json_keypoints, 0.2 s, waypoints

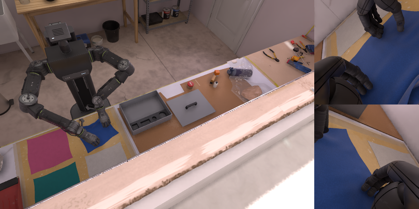R 633 -38 14, -2 2 -100, 70 72 0, 36, tips 13 15 104, 18 64 105, 4 63 105, -10 64 102, -23 66 92. L 535 59 15, 0 -3 -100, -100 -2 0, 25, tips 13 -20 105, 18 -58 105, 3 -59 105, -11 -59 102, -23 -61 92. Base. Camera 1249 38 1248, -47 31 -83, 45 89 7
{"right": {"points": [635.9, -40.6, 134.2, 614.0, -57.8, 14.2, 652.8, -17.8, 14.4], "thumb": [12.5, 15.0, 104.5], "index": [18.0, 63.5, 105.3], "middle": [3.9, 63.2, 104.8], "ring": [-10.4, 64.1, 102.5], "little": [-22.7, 65.7, 91.6]}, "left": {"points": [534.7, 62.8, 134.6, 512.1, 58.5, 14.6, 557.6, 59.5, 14.6], "thumb": [12.8, -20.4, 104.7], "index": [17.7, -58.4, 105.1], "middle": [3.4, -58.5, 105.0], "ring": [-10.6, -58.9, 101.9], "little": [-23.4, -61.3, 91.6]}, "base": [0.0, 0.0, 0.000]}

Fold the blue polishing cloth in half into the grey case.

{"right": {"points": [637.2, -41.6, 129.4, 615.1, -57.4, 9.3, 654.2, -17.9, 9.7], "thumb": [12.6, 14.9, 105.0], "index": [17.5, 63.5, 105.5], "middle": [2.9, 64.2, 105.8], "ring": [-10.4, 64.2, 102.5], "little": [-22.6, 65.0, 91.5]}, "left": {"points": [526.7, 61.8, 133.9, 503.6, 57.4, 14.0, 550.1, 58.6, 14.0], "thumb": [12.7, -20.0, 104.9], "middle": [3.4, -58.3, 105.1], "little": [-23.4, -61.2, 91.6]}}
